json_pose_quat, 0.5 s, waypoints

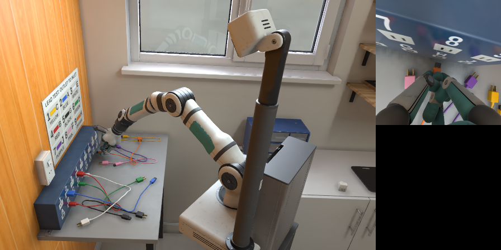R 836 16 47, 47 31 -82, 3 -94 -34, 11, tips 0 24 109, -23 9 82, 4 8 141, 4 -7 129, -15 -9 147. Base. Camera -285 824 944, 51 -71 -48, -80 -60 5
{"arm": {"position": [0.836, 0.016, 0.047], "rotation": [0.172, -0.954, 0.026, -0.244], "gripper": 0.011, "thumb": [0.000, 0.024, 0.109], "index": [-0.023, 0.009, 0.082], "middle": [0.004, 0.008, 0.141], "ring": [0.004, -0.007, 0.129], "little": [-0.015, -0.009, 0.147]}, "base": [0.000, 0.000, 0.000]}

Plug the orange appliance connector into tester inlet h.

{"arm": {"position": [0.836, 0.018, 0.048], "rotation": [0.141, -0.951, 0.011, -0.274], "gripper": 0.020, "thumb": [0.000, 0.028, 0.100], "index": [-0.020, 0.007, 0.094], "middle": [-0.009, -0.008, 0.124], "ring": [0.009, -0.012, 0.122], "little": [0.002, 0.003, 0.135]}}
